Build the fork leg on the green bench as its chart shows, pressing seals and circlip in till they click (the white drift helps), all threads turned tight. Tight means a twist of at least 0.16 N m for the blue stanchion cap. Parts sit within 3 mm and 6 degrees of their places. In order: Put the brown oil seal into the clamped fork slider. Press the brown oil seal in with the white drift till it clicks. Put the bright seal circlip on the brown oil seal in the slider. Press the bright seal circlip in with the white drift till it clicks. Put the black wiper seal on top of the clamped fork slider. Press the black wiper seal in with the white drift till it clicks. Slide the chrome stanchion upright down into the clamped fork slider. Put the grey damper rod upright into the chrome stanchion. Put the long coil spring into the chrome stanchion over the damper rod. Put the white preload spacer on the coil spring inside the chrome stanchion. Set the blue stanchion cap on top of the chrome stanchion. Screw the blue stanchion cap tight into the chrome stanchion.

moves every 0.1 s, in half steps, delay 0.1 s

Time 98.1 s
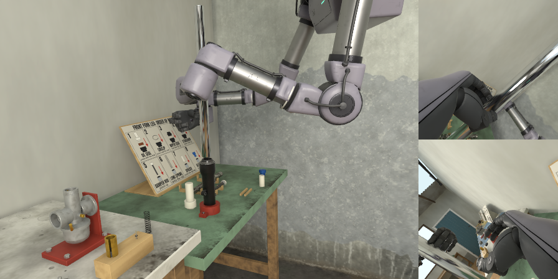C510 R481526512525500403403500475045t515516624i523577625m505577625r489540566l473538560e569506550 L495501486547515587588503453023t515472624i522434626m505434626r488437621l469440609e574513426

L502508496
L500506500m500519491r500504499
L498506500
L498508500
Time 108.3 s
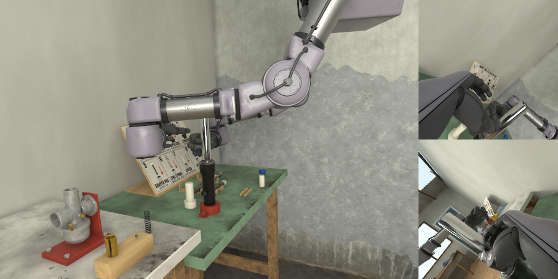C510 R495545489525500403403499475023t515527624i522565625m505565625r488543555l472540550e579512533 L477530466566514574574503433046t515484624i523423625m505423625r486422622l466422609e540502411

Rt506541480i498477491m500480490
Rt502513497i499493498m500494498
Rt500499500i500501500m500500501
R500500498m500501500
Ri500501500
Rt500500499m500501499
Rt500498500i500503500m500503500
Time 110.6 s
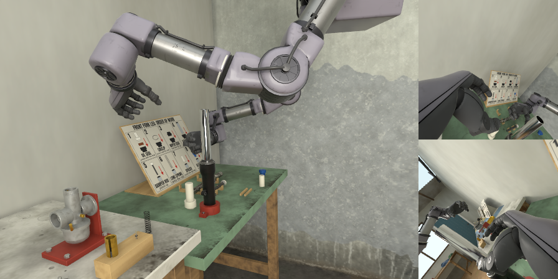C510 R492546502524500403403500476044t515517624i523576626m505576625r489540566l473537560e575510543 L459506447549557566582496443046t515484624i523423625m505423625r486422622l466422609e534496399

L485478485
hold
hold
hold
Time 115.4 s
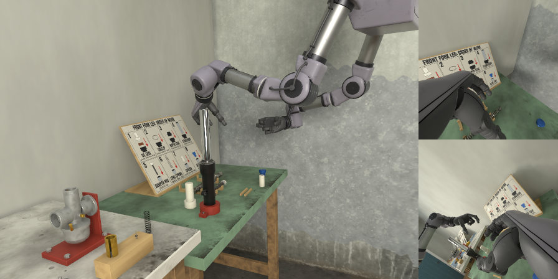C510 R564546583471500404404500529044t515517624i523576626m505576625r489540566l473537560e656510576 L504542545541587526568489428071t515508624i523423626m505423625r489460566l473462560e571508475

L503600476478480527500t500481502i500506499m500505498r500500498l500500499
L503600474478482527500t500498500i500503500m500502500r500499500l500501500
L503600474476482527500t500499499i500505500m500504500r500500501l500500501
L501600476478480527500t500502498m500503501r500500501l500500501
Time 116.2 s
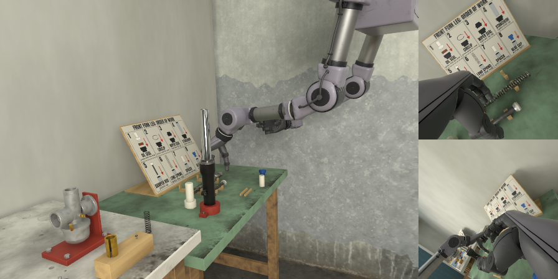C510 R564546583471500404404500529044t515517624i523576626m505576625r489540566l473537560e656510576 L503583534504600503587498451050t515495624i523430625m505431625r489460566l473462560e589512481

L500518496t500488500
Lt500488500
Lt500491500i500501500m500501500
Lt501478495i499511497m500511496r500500498l500500498
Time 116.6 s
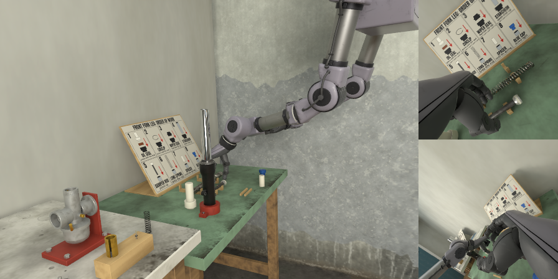C510 R564546583471500404404500529044t515517624i523576626m505576625r489540566l473537560e656510576 L503586533500600500588500453036t515481624i522431625m505431625r489460566l473463560e590512482

Lt500499500i500499500m500499500r500501500l500500499
Lt500500501i500497501m500497501r500500501
L500500498m500494502r500500501l500500501
Li500498500
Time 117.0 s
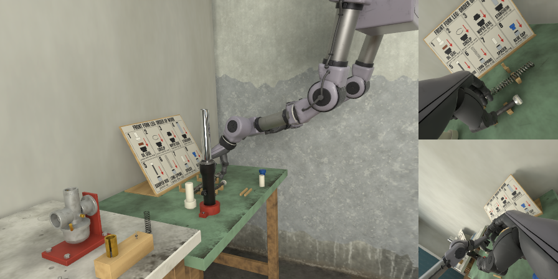C510 R564546583471500404404500529044t515517624i523576626m505576625r489540566l473537560e656510576 L503586533500600500588500453029t515475624i522431626m505431625r489460566l473463559e590512481

hold
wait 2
L500514502
L500530502
L500538502
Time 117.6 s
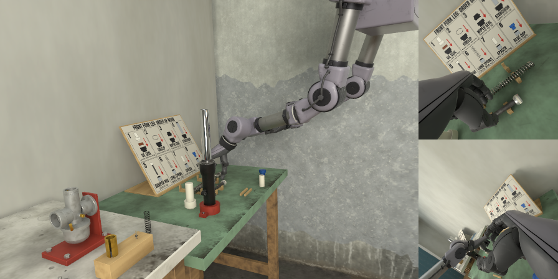C510 R564546583471500404404500529044t515517624i523576626m505576625r489540566l473537560e656510576 L503589533500600500588500453030t515476625i522431625m505431625r489460566l473462560e588512482

L500536502
L500532502
L500526500
hold
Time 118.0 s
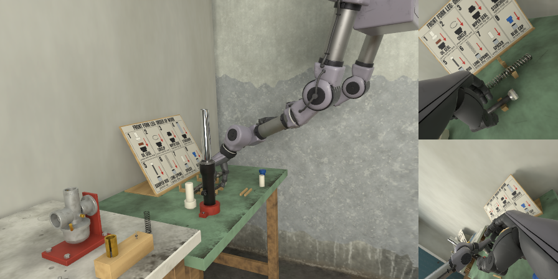C510 R564546583471500404404500529044t515517624i523576626m505576625r489540566l473537560e656510576 L503596534500600500588500453030t515476625i522431625m505431625r489460566l473462560e585511484

L500504500
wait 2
Lt500496499i500501500m500502500
Lt500493500i500504500m500505500
hold
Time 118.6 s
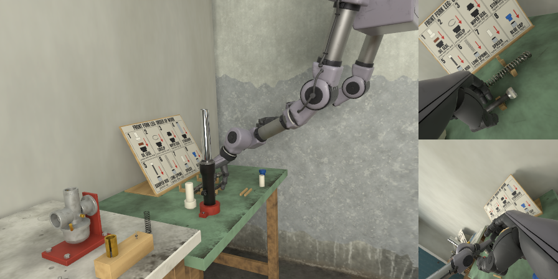C510 R564546583471500404404500529044t515517624i523576626m505576625r489540566l473537560e656510576 L503597534500600500588500453028t515474624i522431625m505432625r489460566l473462560e585510484

Li500504500m500505500
Lt500495500i500504500m500505500
Lt500495500i500504500m500505500
Lt500495500i500504500m500505500
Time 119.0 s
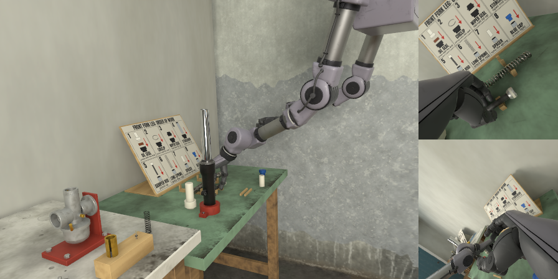C510 R564546583471500404404500529044t515517624i523576626m505576625r489540566l473537560e656510576 L503597534500600500588500453016t515467625i522436625m505438625r489460566l473462560e585510484

Lt500495500i500504500m500505500
Lt500499499i500504500m500501500
Li500505500
Li500505500
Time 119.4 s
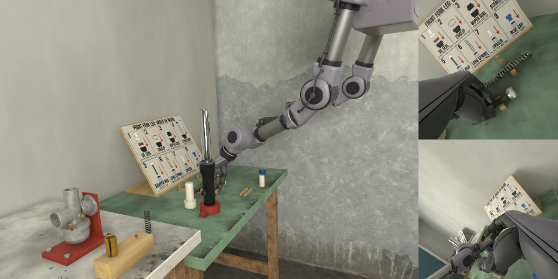C510 R564546583471500404404500529044t515517624i523576626m505576625r489540566l473537560e656510576 L503597534500600500588500453010t515466625i522441625m505441626r489460566l473462560e585511484

Lt500494499i500501500m500503499
Lt501485496i500504498m500507497r500500498l500500498
Lt502478492i499508496m500510495r500500497
L500498500t503477492i499510496m500511495r500500497l500500497
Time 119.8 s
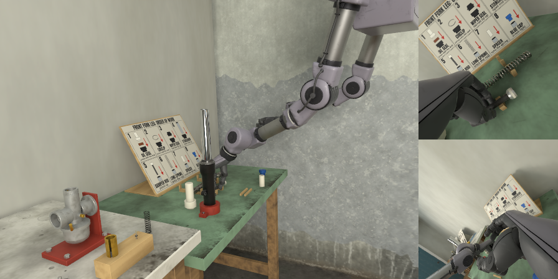C510 R564546583471500404404500529044t515517624i523576626m505576625r489540566l473537560e656510576 L503597533500600500588500453008t515464624i521441625m505442625r489460565l473462559e585511484

L500482500r500500497
L498464500t503479492i499510496r500500497l500500498
L498446500502498498500i499511496m500511495r500500497l500500498
L494434498504498494500r500500497l500500498
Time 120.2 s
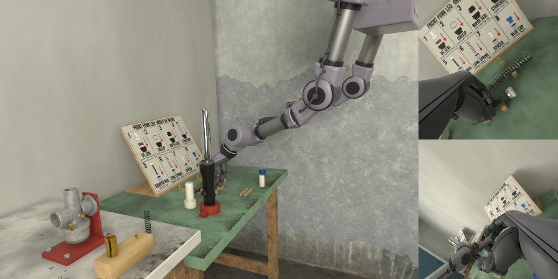C510 R564546583471500404404500529044t515517624i523576626m505576625r489540566l473537560e656510576 L503592533500600500588500453007t515463624i521441625m505442625r489460561l473462556e588511482

L488416493511498487500
L481400489519498479500r500499497l500499498
L479392489523498475500
L481388489524498473500
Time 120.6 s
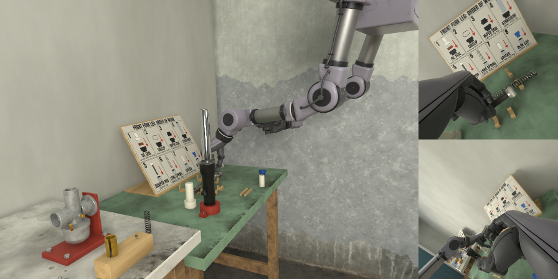C510 R564546583471500404404500529044t515517624i523576626m505576625r489540566l473537560e656510576 L501573532511599510589495455007t515463624i521441625m505442625r488459558l473462554e586512475

L482390491524498473500r500499499l500499498
L481388489524498473500
L479388489524498473500
L477388487524498473500r500499499l500499499
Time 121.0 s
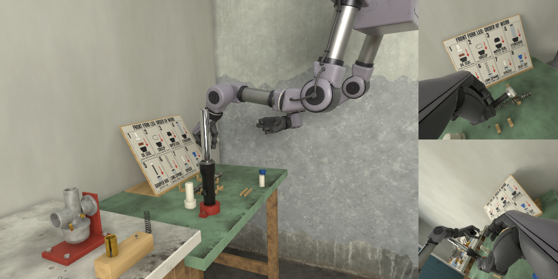C510 R564546583471500404404500529044t515517624i523576626m505576625r489540566l473537560e656510576 L498550531528592527588487454007t515463624i521441625m505442625r488458557l472461552e575510465

L479392489524498473500
L479394487526496473500
L479394483528498472500
L477398475528502472500
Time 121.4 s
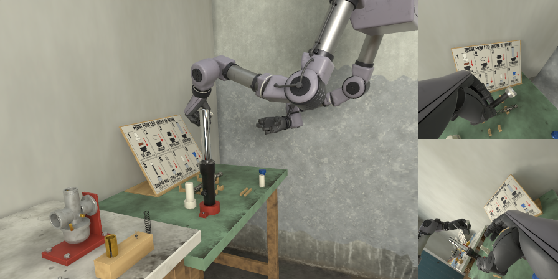C510 R564546583471500404404500529044t515517624i523576626m505576625r489540566l473537560e656510576 L495527529543580542586479453007t515463624i521441625m505442625r488457556l472460551e560503451

L476410463530506474500
L475426452531508478500
L477442441533510480500
L478452435533512482500
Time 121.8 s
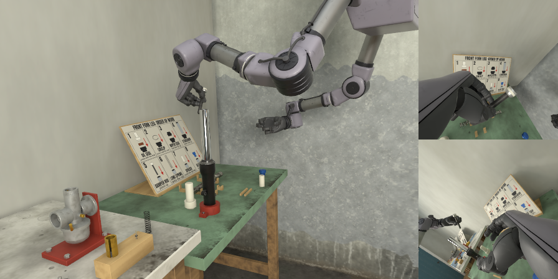C510 R564546583471500404404500529044t515517624i523576626m505576625r489540566l473537560e656510576 L492509521558561554578476443007t515463624i521441625m505442625r488457556l472460551e548488432

L480462435533512484500
L482470435535514484500
L488480435533514484500
L494488438533514484500
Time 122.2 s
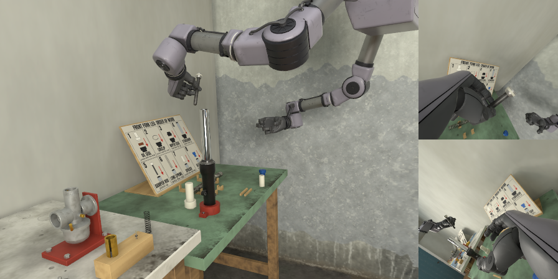C510 R564546583471500404404500529044t515517624i523576626m505576625r489540566l473537560e656510576 L489501508570539560570482430007t515463624i521441625m505442625r488457556l472460551e543477422

L499494440533516484500
L503498442535516484500
L505506444533516484500
L507510448529514486500
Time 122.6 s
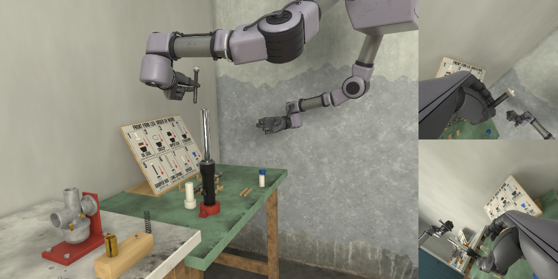C510 R564546583471500404404500529044t515517624i523576626m505576625r489540566l473537560e656510576 L489499495579516558560493420007t515463624i521441625m505442625r488457556l472460551e541476425

L509508456525512489500
L508506466521510491500
L505504482510508495500
L502502496504504496500
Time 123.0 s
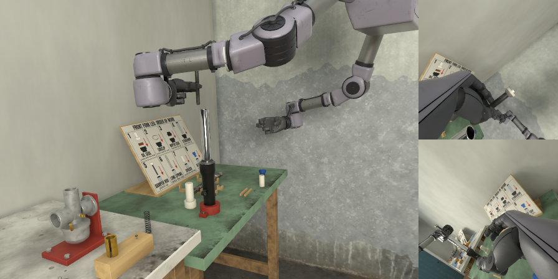C510 R564546583471500404404500529044t515517624i523576626m505576625r489540566l473537560e656510576 L491500486584501554554503416007t515463624i521441625m505442625r488457556l472460551e538477430

hold
hold
L512508501500500502500
L522516503
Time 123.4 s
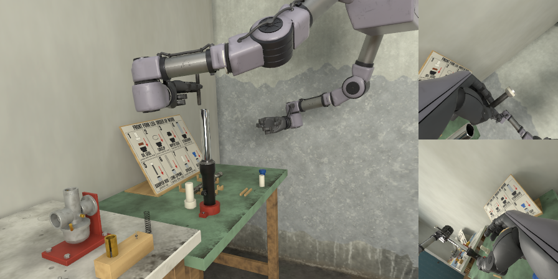C510 R564546583471500404404500529044t515517624i523576626m505576625r489540566l473537560e656510576 L491500486585500553553503415007t515463624i521441625m505442625r488457556l472460551e539478430

L520526501
L510530501
L502536502
L500538502
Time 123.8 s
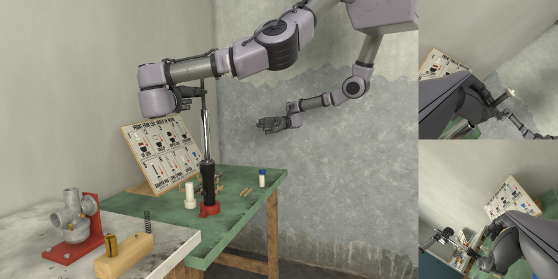C510 R564546583471500404404500529044t515517624i523576626m505576625r489540566l473537560e656510576 L494506487585500553553504415007t515463624i521441625m505442625r488457556l472460551e540480431

L500536500
L502530500
L500518500
hold
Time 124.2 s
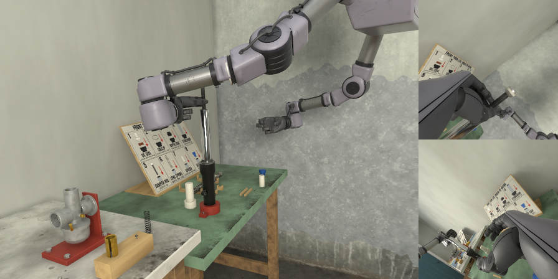C510 R564546583471500404404500529044t515517624i523576626m505576625r489540566l473537560e656510576 L495513487585500553553504415007t515463624i521441625m505442625r488457556l472460551e538481436

hold
hold
L500500500t501490497i500506498m500506498
Lt500499500i500501500m500501500
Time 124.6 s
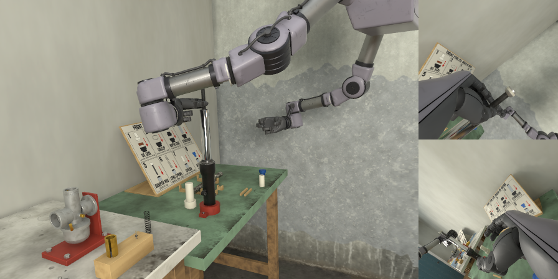C510 R564546583471500404404500529044t515517624i523576626m505576625r489540566l473537560e656510576 L495513487585500553553504415007t515463625i521441625m505442625r488457556l472460551e538481436

Lt500501500i500499500m500499500
hold
Lt500500499i500499500m500499500
Li500499500m500499500
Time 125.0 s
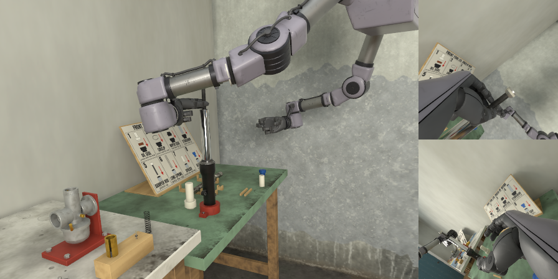C510 R564546583471500404404500529044t515517624i523576626m505576625r489540566l473537560e656510576 L495513487585500553553504415010t515465625i522440625m505441626r488457556l472460551e538481436

Lt500505500i500495500m500495500
Lt501509500i501491500m500492500r500502505l500501504
Lt501512500i501490500m500492500r500501505
Lt500508500i501494500r500500506l500501504
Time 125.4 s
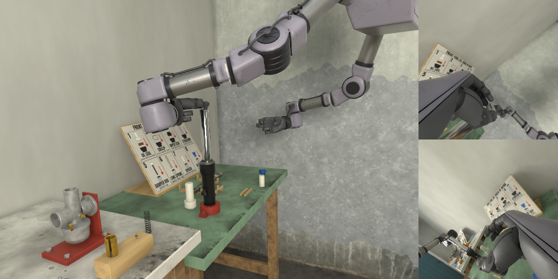C510 R564546583471500404404500529044t515517624i523576626m505576625r489540566l473537560e656510576 L495513487585500553553504415026t515473624i522431626m505433626r488459559l473461554e538481436

Lt500503500i500499500r500501506l500501504
Lt500499500i500502500l500501504
Lr500501503
Ll500501502
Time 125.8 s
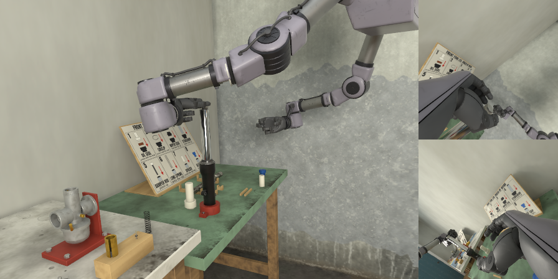C510 R564546583471500404404500529044t515517624i523576626m505576625r489540566l473537560e656510576 L495513487585500553553504415029t516475624i522431626m505431626r489460566l473463559e538481436

Lr500500501
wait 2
L512502509496500498500t499496500i500504500m500504500
L521502517492500496500t499495500i499506500m500506500
L519502513t500495500i499506500
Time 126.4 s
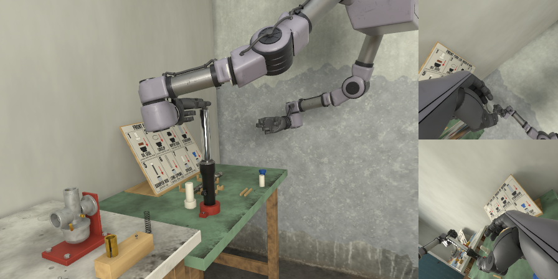C510 R564546583471500404404500529044t515517624i523576626m505576625r489540566l473537560e656510576 L497514488585501553553501415024t515473624i522434626m505434626r489460566l473463559e541482433

L510500507t500495500i500505500m500505500
Lt500496500
Lt500495499i500504499m500504499
L500500500t500499500i500501500m500501500
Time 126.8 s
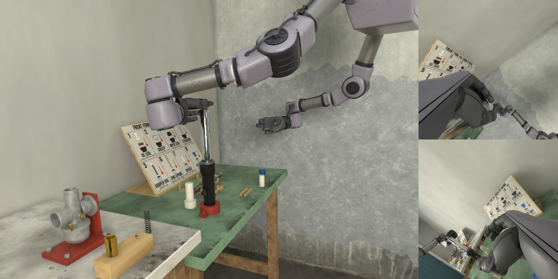C510 R564546583471500404404500529044t515517624i523576626m505576625r489540566l473537560e656510576 L498513489585500553553500415013t515467624i522440626m505440626r489460566l473463559e542483432

Lt500499500
L498500500i500499500m500499500
hold
L498500500
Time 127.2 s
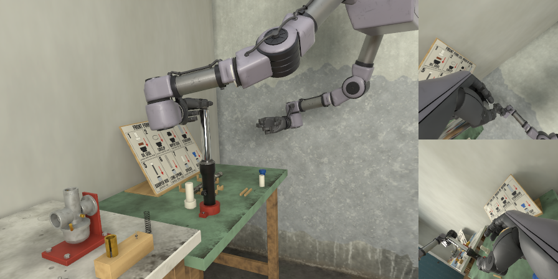C510 R564546583471500404404500529044t515517624i523576626m505576625r489540566l473537560e656510576 L498514489585500553553500415012t515467624i522440625m505440625r489460566l473463559e542483432

hold
hold
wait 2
Lt500504500i500496500m500497500
Lt500507500i501493500m500493500
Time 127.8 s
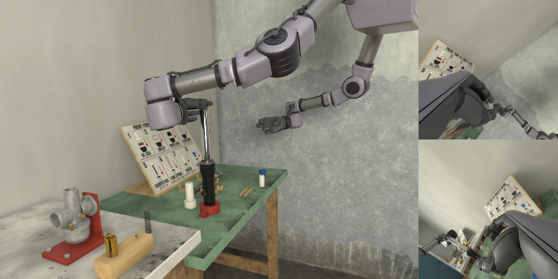C510 R564546583471500404404500529044t515517624i523576626m505576625r489540566l473537560e656510576 L498514489585500553553500415014t515467624i522439625m505439625r489460566l473463559e542483432

Lt500508500i501492500m500492500
hold
hold
hold
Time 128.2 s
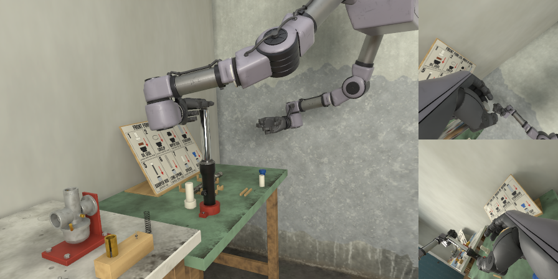C510 R564546583471500404404500529044t515517624i523576626m505576625r489540566l473537560e656510576 L497514489585500553553500415029t515475624i522431625m505431625r489460566l473463559e542483432

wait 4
L488498491
L479498485
L483498489
L494500498
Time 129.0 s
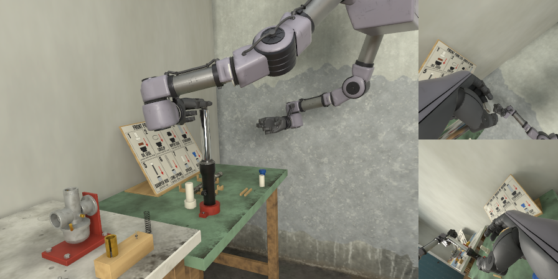C510 R564546583471500404404500529044t515517624i523576626m505576625r489540566l473537560e656510576 L495513487585501553553500415029t515475624i522431625m505431625r489460566l473463559e539481435

hold
hold
L510502507t500498500i500501500m500502500
L521502513t500494500i500504500m500505500
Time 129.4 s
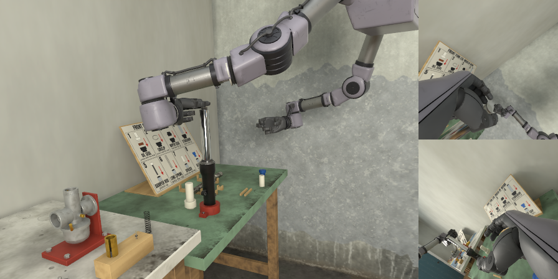C510 R564546583471500404404500529044t515517624i523576626m505576625r489540566l473537560e656510576 L495513487585500553553500415029t515475624i522431625m505431625r489460566l473463559e540482435

L521502511m500505500
Lt500495500i500504500m500505500
L500498502t500496500i500504500m500505500
Li500504500
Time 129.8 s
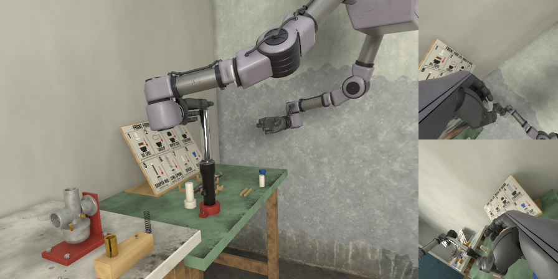C510 R564546583471500404404500529044t515517624i523576626m505576625r489540566l473537560e656510576 L498514489585500553553500415018t515469624i522435625m505437625r489460566l473463559e542483432

Lt500497499i500501500m500502499
Lt501490497i500505499m500505498r500500498l500499498
Lt500501500i500499500m500501500r500501500l500499500
L498500498t501495499i500503499m500503499r500500499l500500499
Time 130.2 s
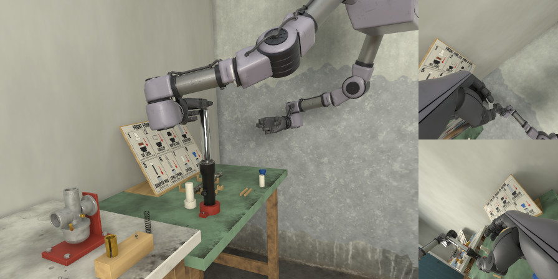C510 R564546583471500404404500529044t515517624i523576626m505576625r489540566l473537560e656510576 L498513489585500553553500415007t515463623i522440625m505442624r489460565l473462558e542483432

Lt500505501i500500501m500497501r500500501l500500501
Lt500503501m500498501
Ll500500501
hold
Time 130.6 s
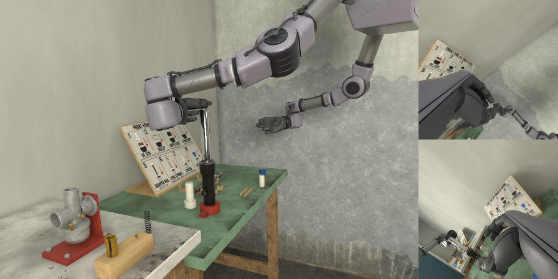C510 R564546583471500404404500529044t515517624i523576626m505576625r489540566l473537560e656510576 L498513489585500553553500415011t515466624i522440626m505440625r489460566l473462559e542483432

hold
hold
Lt500503500i500497500m500497500
Lt500506500i501493500m500493500
Lt500508500i501492500m500492500
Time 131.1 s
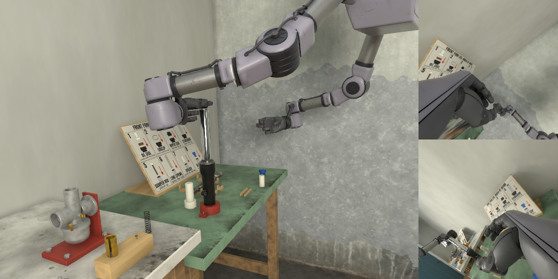C510 R564546583471500404404500529044t515517624i523576626m505576625r489540566l473537560e656510576 L498513489585500553553500415017t515469624i522437626m505437625r489460566l473462559e542483432

hold
hold
hold
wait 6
L488500493
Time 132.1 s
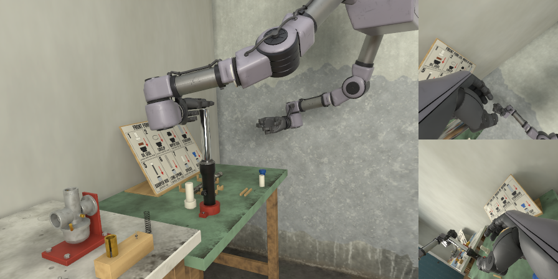C510 R564546583471500404404500529044t515517624i523576626m505576625r489540566l473537560e656510576 L498513489585500553553500415029t515475624i522431626m505431626r489460566l473462559e542483432

L479498487
L483498489
L494500496
hold
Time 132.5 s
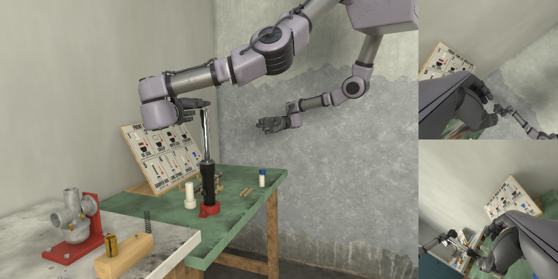C510 R564546583471500404404500529044t515517624i523576626m505576625r489540566l473537560e656510576 L494513487585500553553500415029t515475624i522431626m505431626r489460566l473462559e539481435

hold
L486486493t500501500i500499500m500499500
L475474489498498502500t500504500i500496500m500496500
L473470512490500507500t500505500i500495500m500495500
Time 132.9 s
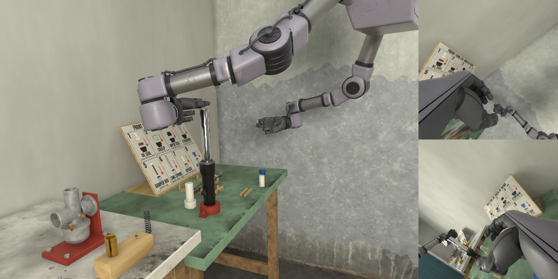C510 R564546583471500404404500529044t515517624i523576626m505576625r489540566l473537560e656510576 L493512486585500553553500415030t515475624i522431626m505431626r489460566l473462559e537479436

L485474543481500513500
L498478570475500517500t500502500
L508484579471500520500
L510496575471498522500
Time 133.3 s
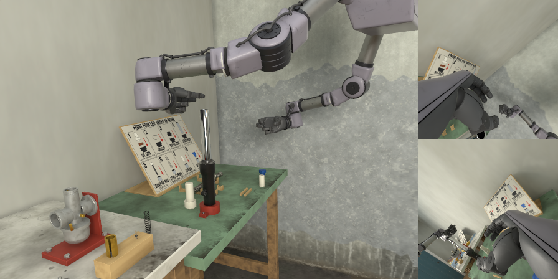C510 R564546583471500404404500529044t515517624i523576626m505576625r489540566l473537560e656510576 L490507496584517551553492416039t515480624i523426626m505426626r489460566l473462559e539480433

L512512567473496522500
L513530557475494525500
L513540549475492525500
L514546543475492525500
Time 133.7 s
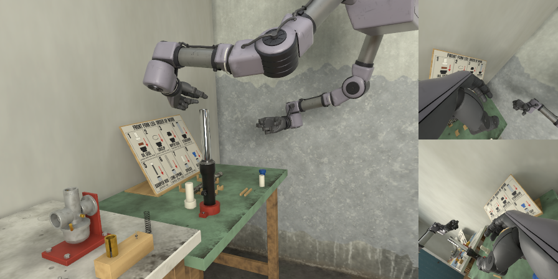C510 R564546583471500404404500529044t515517624i523576626m505576625r489540566l473537560e656510576 L493512510578541548557485419039t515480624i523426626m505426626r489460566l473462559e544486434

L512546537477492523500
L510540531481494519500
L509532523485496515500
L503518512491498510500
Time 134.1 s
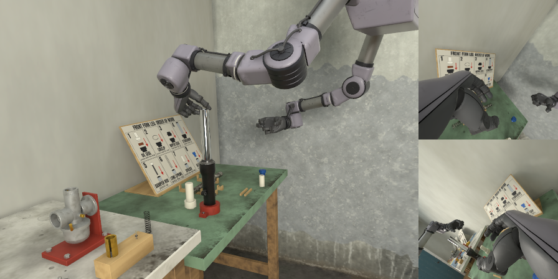C510 R564546583471500404404500529044t515517624i523576626m505576625r489540566l473537560e656510576 L495521517568559543563482425039t515480624i523426626m505426626r489460566l473462559e549492438

L500506504
hold
hold
B501500500
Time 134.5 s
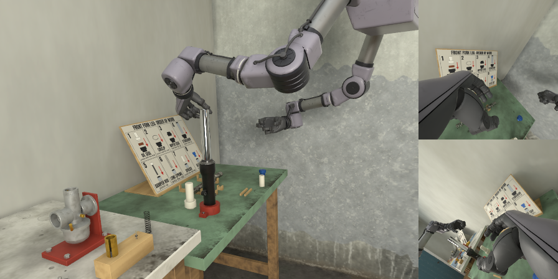C510 R564546583471500404404500529044t515517624i523576626m505576625r489540566l473537560e656510576 L495523518566562542564482426039t515480624i523426626m505426626r489460566l473462559e549493438

B510498500
B524493500
B536489500
B539488500
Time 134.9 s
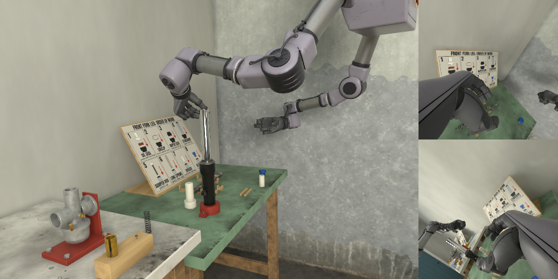C510 R559546590471500404404500529044t515517624i523576626m505576625r489540566l473537560e651510583 L490523525566562542564482426039t515480624i523426626m505426626r489460566l473462559e544493445

B532491500
B516496500
hold
hold
